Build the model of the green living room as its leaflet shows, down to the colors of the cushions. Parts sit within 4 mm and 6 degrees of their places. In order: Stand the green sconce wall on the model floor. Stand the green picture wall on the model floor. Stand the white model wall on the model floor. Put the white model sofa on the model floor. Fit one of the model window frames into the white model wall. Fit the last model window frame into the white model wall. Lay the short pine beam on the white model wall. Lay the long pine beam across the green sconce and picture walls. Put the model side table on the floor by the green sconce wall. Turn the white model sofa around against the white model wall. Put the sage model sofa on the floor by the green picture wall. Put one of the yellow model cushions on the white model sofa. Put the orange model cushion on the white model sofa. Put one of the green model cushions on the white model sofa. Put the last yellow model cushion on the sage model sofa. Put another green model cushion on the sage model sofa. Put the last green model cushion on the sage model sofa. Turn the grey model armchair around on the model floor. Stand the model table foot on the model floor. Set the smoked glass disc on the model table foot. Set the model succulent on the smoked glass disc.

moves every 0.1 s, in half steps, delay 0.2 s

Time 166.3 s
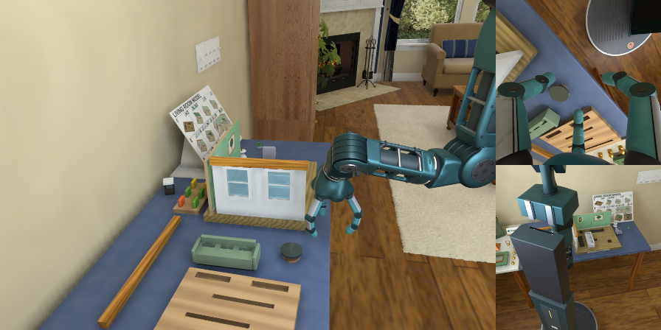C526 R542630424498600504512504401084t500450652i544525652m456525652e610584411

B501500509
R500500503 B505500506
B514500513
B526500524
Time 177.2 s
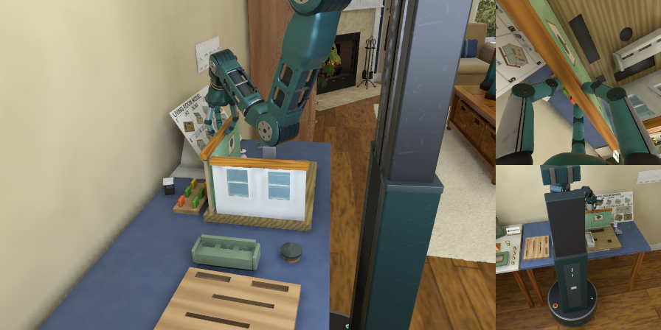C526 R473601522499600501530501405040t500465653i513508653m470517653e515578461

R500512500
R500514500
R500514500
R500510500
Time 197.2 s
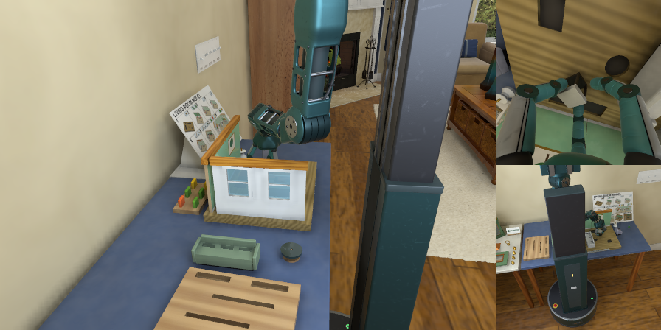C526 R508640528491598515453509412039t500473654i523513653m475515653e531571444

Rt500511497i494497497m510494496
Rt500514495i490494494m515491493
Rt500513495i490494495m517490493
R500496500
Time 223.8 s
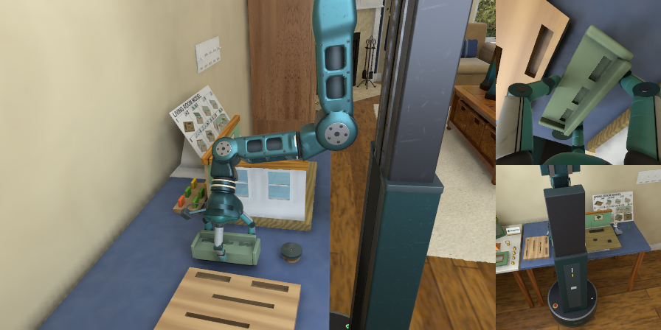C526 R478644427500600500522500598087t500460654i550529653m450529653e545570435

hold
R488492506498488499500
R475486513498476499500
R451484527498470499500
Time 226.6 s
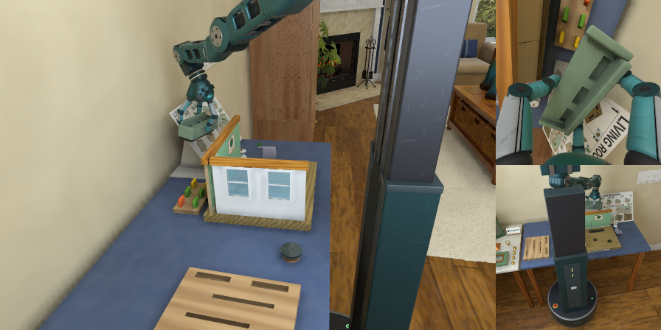C526 R451599541480598500410481540087t500460654i550529653m450529653e486524496

R584454574508472506500
R587468558506476505500
R588482544508480503500
R589496526508486503500
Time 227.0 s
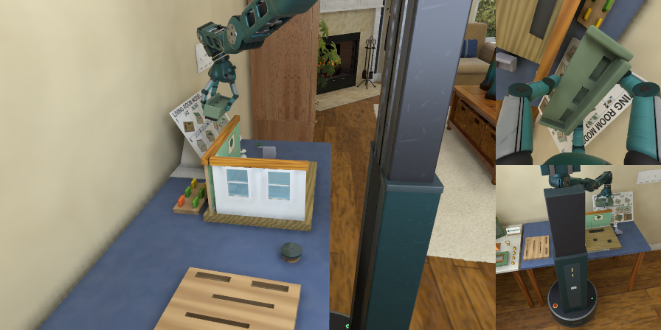C526 R469588559474597500405475519087t500460654i550529653m450529653e496524504

R587510512506490502500
R579522496506492499500
R569532480504494501500
R553544465
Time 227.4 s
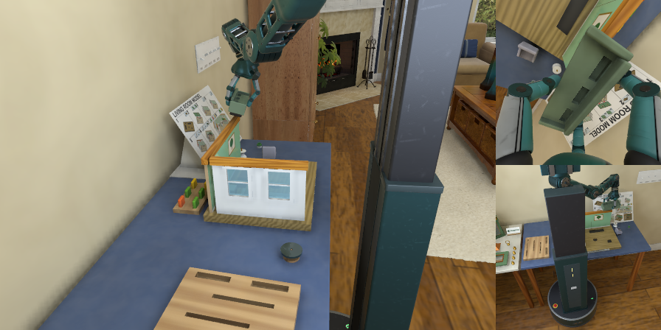C526 R490589564473596502404473507087t500460654i550529653m450529653e511536502

R540552455
R521562440500504500500
R506572431498508499500
R490576426495510496500
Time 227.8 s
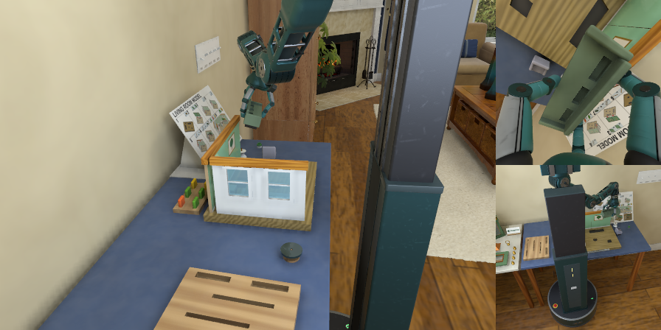C526 R499599556472596502404472506087t500460654i550529653m450529653e517546495

R480578428495510496500
R473580433494510495500
R473582441494510495500
R473580453497510495500
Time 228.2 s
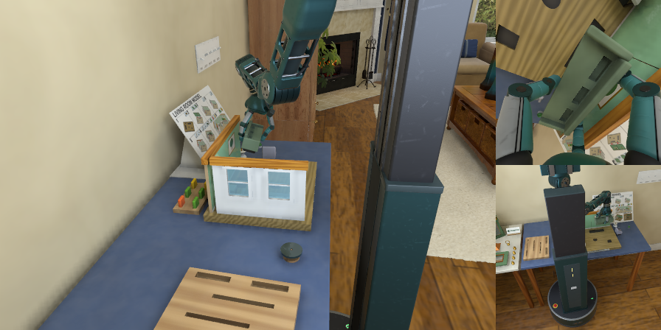C526 R497616541474597502404474514087t500460654i550529653m450529653e518557481

R474574465498508493500
R477560477499506494500
R483542489500504497500
R492522497
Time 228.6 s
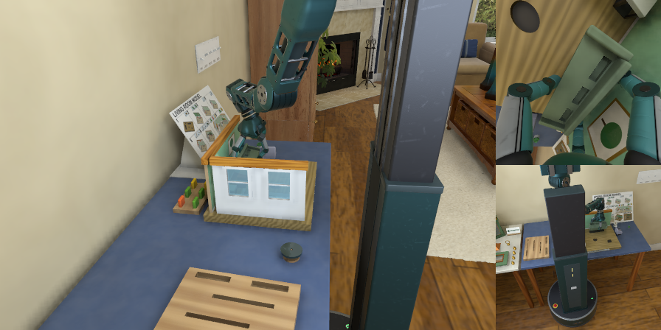C526 R490635531479598501404479521087t500460654i550529653m450529653e514559476

R497506500
R500498500
hold
hold
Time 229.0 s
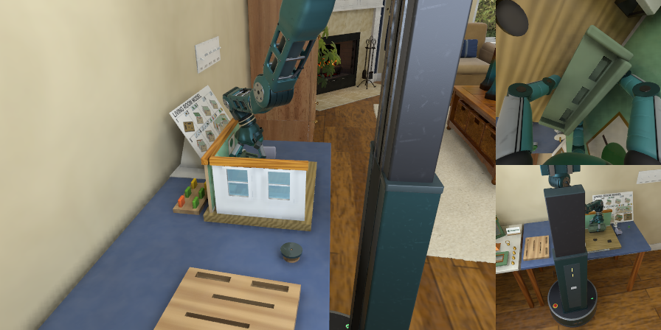C526 R489638530480598501405480522087t500460654i550529653m450529653e513558478

R497504500
R496510502
R498512503
R500510500
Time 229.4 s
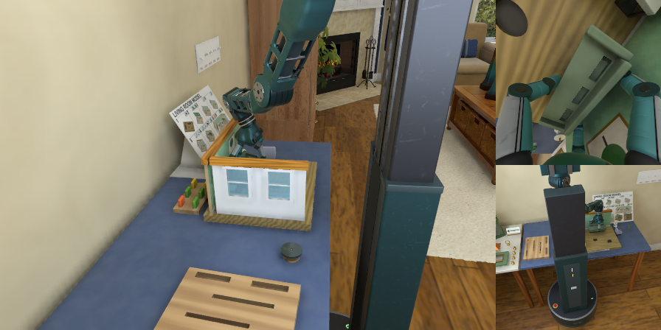C526 R489639530480598501405480522087t500460654i550529653m450529653e513558478

R502506501500502497500
hold
R502500504
R502500504500498497500
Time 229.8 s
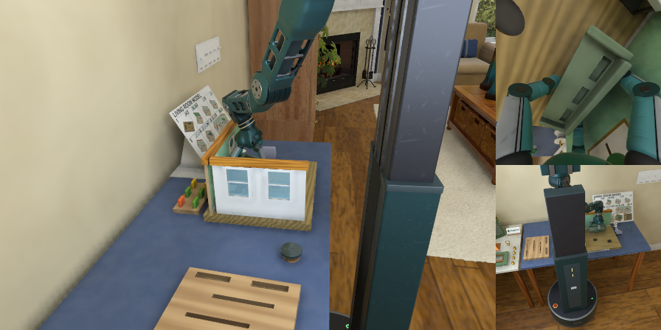C526 R489641531481598501404481523087t500460654i550529653m450529653e511556480

R502502501502498497500
R501504498505500497500
R500506497505500497500
R500508497
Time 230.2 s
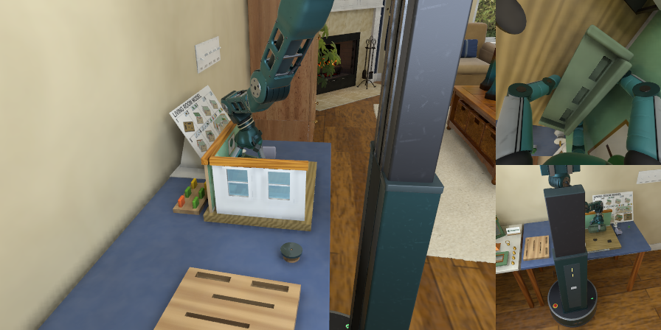C526 R489641531482598502404482522087t500460654i550529653m450529653e511555480

R501506498501500498500
R501502498501500498500
hold
hold
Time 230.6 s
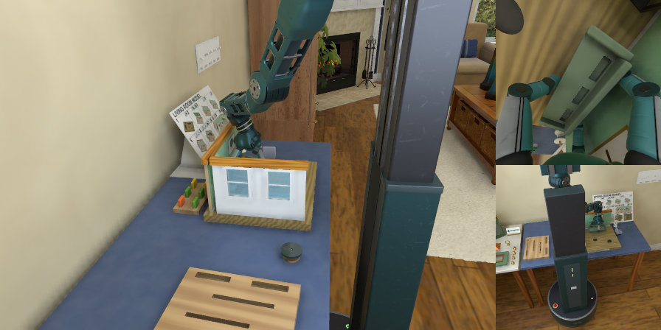C526 R489643531484599504404483522087t500460654i550529653m450529653e510556480

R503498500t500485500
Rt500484500
Rt500484500i491495500m508495500
Rt500488498i501499500m498499500
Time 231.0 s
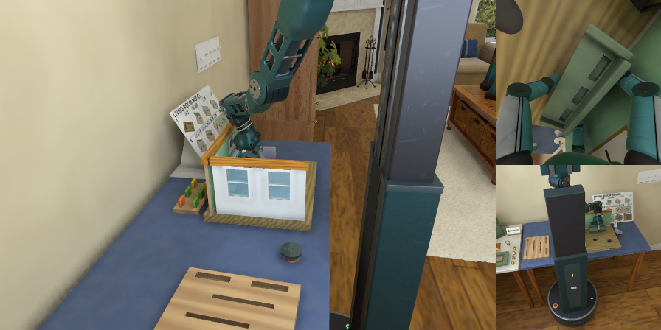C526 R488642531484599504404483522085t500454654i546527653m454527653e510556479

Rt500498499i506500500m494500500
Rt500503500i507500500m492500500
R502502497
hold
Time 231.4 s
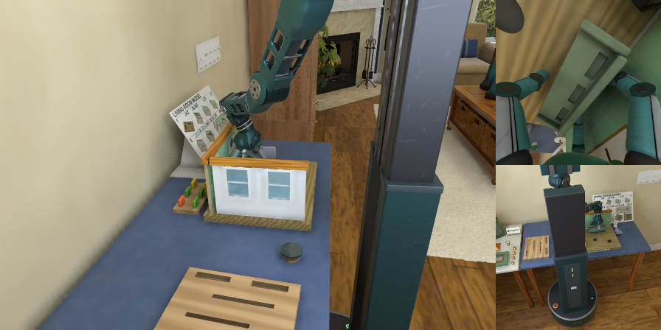C526 R489642531484599504404483522092t500441653i545526653m455526653e510556479

Rt500502500i499500500m500501500
Ri501500500
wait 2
R503486500
R506472499m501499500
R507464498i499500500
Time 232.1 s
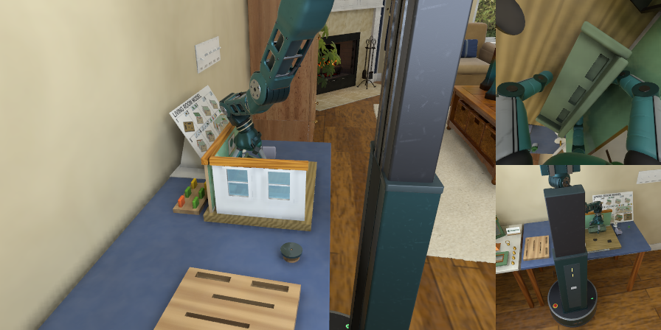C526 R489642531484599504404484522094t500446653i548528653m452528653e511557478

R505464497
R504466498
R506470499
R503482500
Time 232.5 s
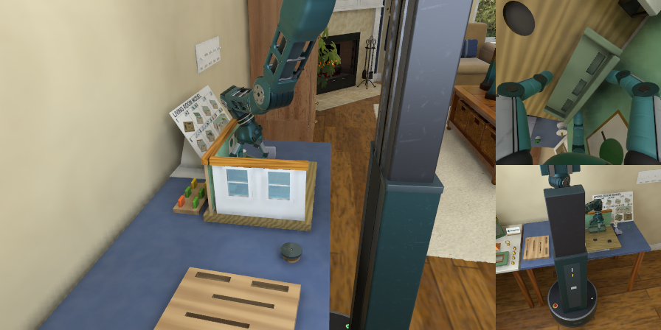C526 R490634530484599504404483522093t500446653i548528653m452528653e513559475

Rt500501500
Rt500503500
Rt500503499
R500500500500498500500
R507498495503490502500
